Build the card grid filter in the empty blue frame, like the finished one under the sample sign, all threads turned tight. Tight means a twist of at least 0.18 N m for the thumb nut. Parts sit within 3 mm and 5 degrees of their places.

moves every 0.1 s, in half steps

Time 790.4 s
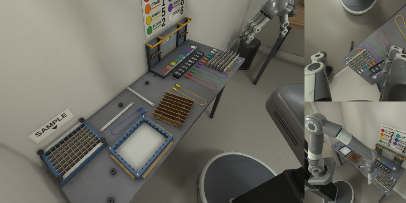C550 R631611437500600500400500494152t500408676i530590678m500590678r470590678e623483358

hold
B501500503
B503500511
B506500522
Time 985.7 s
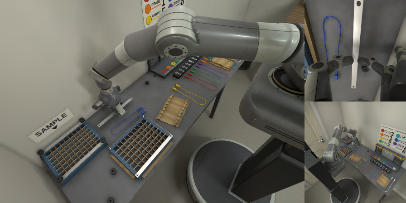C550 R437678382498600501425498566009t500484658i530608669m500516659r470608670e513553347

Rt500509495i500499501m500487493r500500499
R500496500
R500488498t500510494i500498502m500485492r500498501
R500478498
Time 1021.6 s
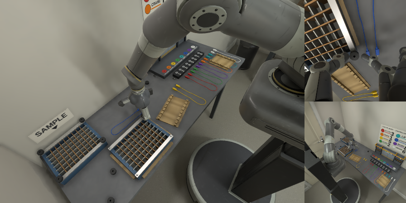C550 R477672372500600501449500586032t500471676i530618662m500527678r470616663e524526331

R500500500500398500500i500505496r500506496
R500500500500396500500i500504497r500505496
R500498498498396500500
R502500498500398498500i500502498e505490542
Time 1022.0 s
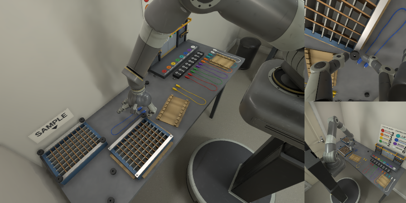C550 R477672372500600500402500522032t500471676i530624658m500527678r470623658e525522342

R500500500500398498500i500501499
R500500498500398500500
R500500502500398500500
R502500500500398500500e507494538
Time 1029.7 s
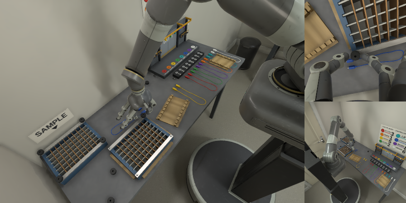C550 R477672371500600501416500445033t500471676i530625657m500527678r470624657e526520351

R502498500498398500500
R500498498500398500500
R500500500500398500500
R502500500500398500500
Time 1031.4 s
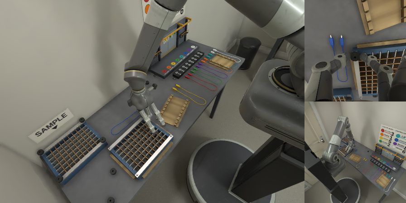C550 R477672371500600500563500422024t500475676i530624657m500522678r470624657e531520371

R500498500500506500500t500515495i500492507m500477491r500493506
R500498500500544500500r500492506e494498476
R500498500500584500500t500515495i500492506m500477491r500492506
R498498500500602500500i500492506r500492506
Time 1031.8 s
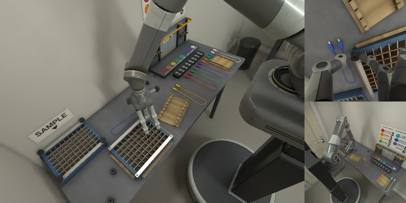C550 R477672371500600500533500406021t500476675i530616664m500520678r470615664e530519366

R498498500500604500500i500492505m500478491r500492505
R498498500500602500500t500514495i500492505r500492505
R500498500500602500500t500513495i500493504m500479492r500492505e490500455
R500500502500604500500i500492505r500492505
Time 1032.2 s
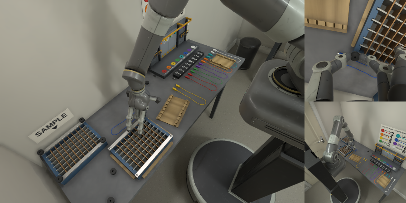C550 R477672371500600500454500411021t500477675i530606671m500521678r470606671e528519357

R500498502500602500500i500493504m500480492r500492504
R500498502500602500500t500512495
R500500502500604500500r500496502
R500498502502602500500t500512496i500498501r500496502e492510448
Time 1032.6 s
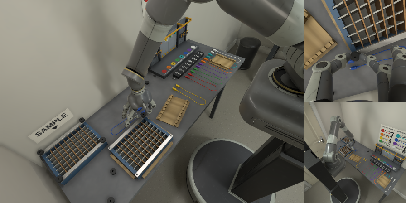C550 R477672371500600500404500473021t500477675i530600674m500521678r470598675e526521348

R500498502502602500500
R502498502500602500500
R502498504500602500500e494514452
R502498504500604500500
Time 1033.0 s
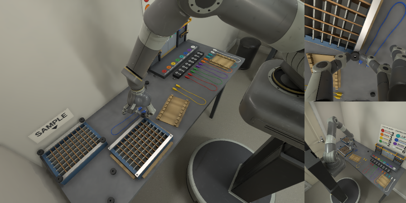C550 R476672372500600500414500551021t500476675i530599675m500521678r470595676e524524337

R504498502500604500500
R504500502500602500500
R504500502502602500500e496526444
R504498502502602500500
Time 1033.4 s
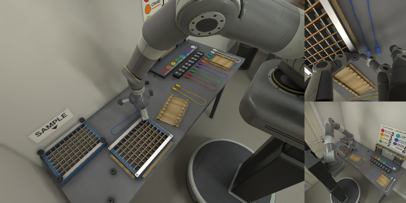C550 R476672372500600500478500598021t500476676i530599675m500520678r470595677e523529326

R506500502500602500500
R506500502500602500500i500499500m500481493e498532452
R504498502500596500500
R504498500500558500500t500512496i500498500m500483494
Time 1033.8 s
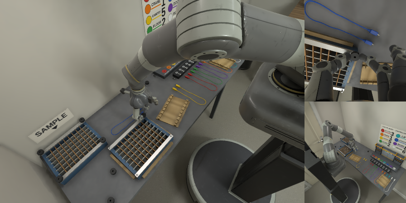C550 R477672372500600500554500584021t500476676i530598675m500520678r470595677e522536316

R504500500500518500500t500511496i500497501
Rm500484494
R502498500t500510496
R502498500502506500500t500513495i500501500m500482493r500501499
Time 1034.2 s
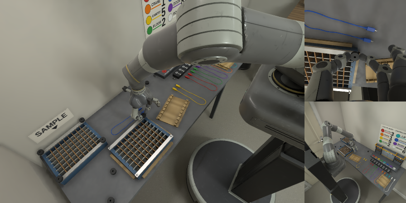C550 R477672372500600500560500580021t500476676i530595676m500520678r470595677e522536315

R502498500500540500500t500519492m500472487r500502499
R502498500500576500500t500520491m500470486r500501499
R502500500500590500500t500521492i500499500e501538462
R502498498500592500500m500469486r500499500
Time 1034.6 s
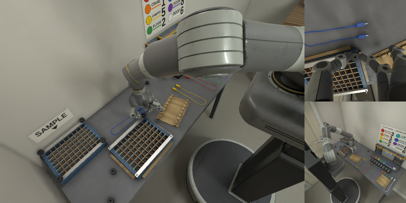C550 R477672372500600500591500542020t500477675i530596676m500520678r470595676e523541309

R502498498500594500500
R500500500500588500500
R500500500500554500500
R500500500500520500500
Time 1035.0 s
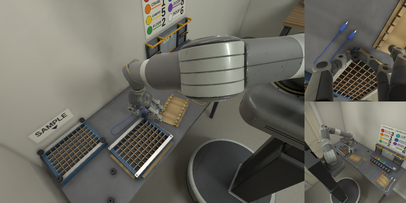C550 R477672372500600501599501484019t500478675i530595676m500520678r470595676e523547304

R500502496
Rt500517493i500499500m500471487
Rt500516494m500473488
Rt500510496m500483493
Rt500502499i500501500m500497499
Rt500499500m500501500
Rt500498500m500502500
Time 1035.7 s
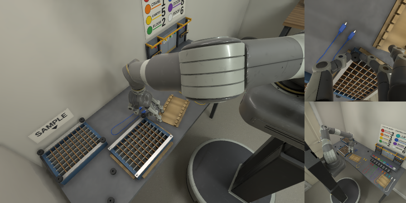C550 R477672372499600501598501482022t500477675i530595676m500522679r470595676e523548304

Rt500497500m500503500
Rt500493500i500505497m500506499r500505498
Rt500492500i500516491m500507499r500515492
Rt500492501i500517491m500504500r500517491
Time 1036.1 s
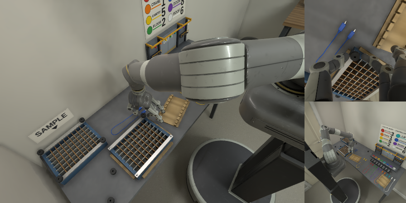C550 R477672371500600501598500482035t500470675i530605671m500528678r470603672e523548303

Rt500497501i500516490r500516490
Rt500500501i500514490r500514490
R500496500i500511491r500512490
R500484500i500508493r500509493
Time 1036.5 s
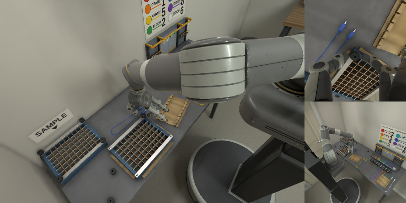C550 R477672372500600501598500483037t500469676i530621660m500529678r470620660e523548304

R500472504500494500500i500504496
R501462514500478500500r500503498
R502464530500456498500i500502499e498466528
R502480546500430498500e490468551
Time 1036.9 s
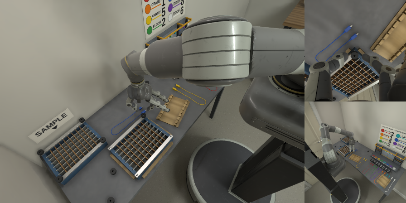C550 R477664376500600501600500508037t500469676i530625656m500529678r470625657e524541307

R502496556500412498500e485468569
R501500560500406498500i500499501e486472575
R501498560500404500500e490472575
R503498560500406500500
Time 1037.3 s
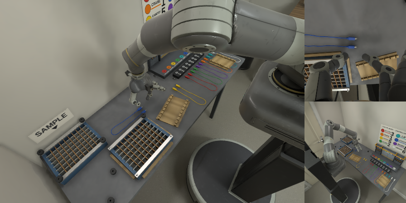C550 R478664390501600501568499573037t500469676i530625657m500529678r470625657e521535323

R500498558500406500500
R502498558500406500500
R503500560502406500500
R503500560502406500500
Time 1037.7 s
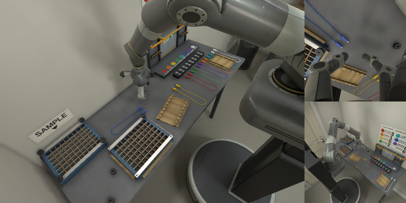C550 R478664403500600502500498600037t500469676i530625657m500529678r470625657e521529341

R502500558500406500500e510486573
R503498560500408500500e512488573
R503498560500406500500e516490577
R502498558500406502500e518492577
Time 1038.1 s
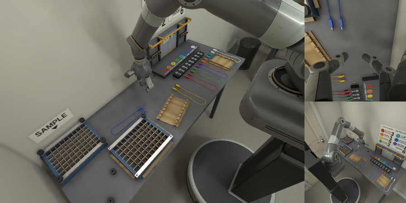C550 R478664416499600501432498574037t500469676i530625657m500529678r470625657e524526358

R503500560500406502500e520496577
R503500560500408500500
R501500560502408502500
R495498563500406502500r500505496
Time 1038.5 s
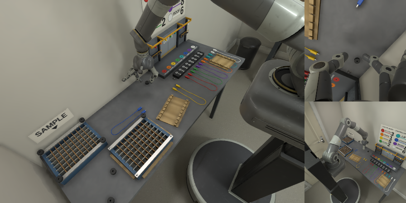C550 R480664429497600500401497510037t500469676i530625657m500529678r470612667e529526375

R493500563500404500500r500510492
R493504563500404502500r500513490
R496512556500414502500r500511490
R501528544500432500500r500507494
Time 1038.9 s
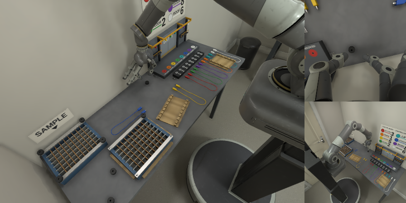C550 R478666442497600498418497443037t500469676i530625657m500529678r470623659e535530392

R502538528500456500500r500503497
R501536512500480500500
R500524502r500502498
R502510500
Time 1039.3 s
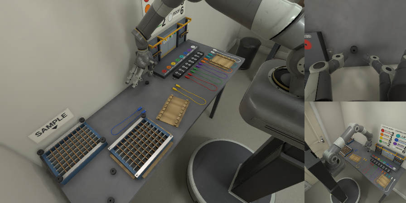C550 R478673445498600498427497432037t500469676i530625657m500529678r470624658e535537397

hold
hold
R500500500
R500502500500498500500
R500506500500492500500
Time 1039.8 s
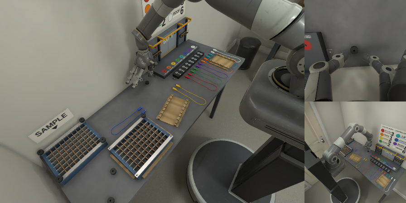C550 R479673445498600498427497431037t500469676i530625657m500529678r470623658e535537397

R500512502500484500500e498510504
R502522502500476502500e499516508
R502528500500474502500
R502532500500482500500
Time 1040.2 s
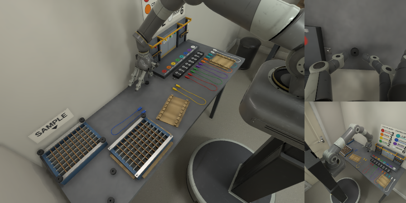C550 R479677445497600497440496420037t500469676i530625657m500529678r470623658e535541399

R500530500500492500500
R500524500500496500500
R500514502
hold
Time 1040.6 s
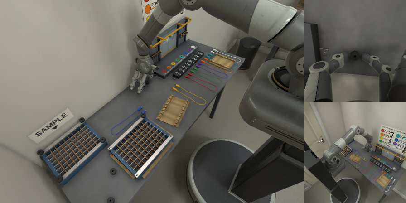C550 R479683445498600497443497418037t500469676i530625657m500529678r470623658e534545400

R500500500
hold
hold
Rt500506500m500495500r500501499
hold
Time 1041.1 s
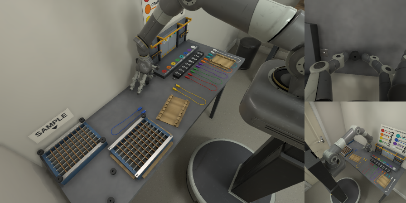C550 R479683445498600497443497418032t500471676i530625657m500527678r470623659e534545400

Rt500506500m500494500
Rt500505500m500494500r500502498
Rt500504499m500495499r500502498
Rt500507497i500496503m500489496r500499501
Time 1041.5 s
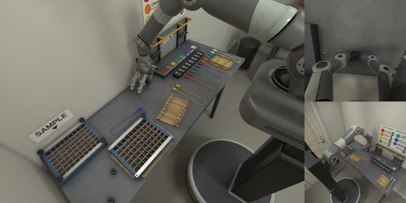C550 R479683445498600497443496418025t500475676i530625657m500523679r470622660e534545400

Rt500511496i500492507m500483493r500495504
Rt500511496i500492506m500483493r500492506
R500496500t500512496i500492506m500482494r500491507
R500488500i500492506m500483494r500492506
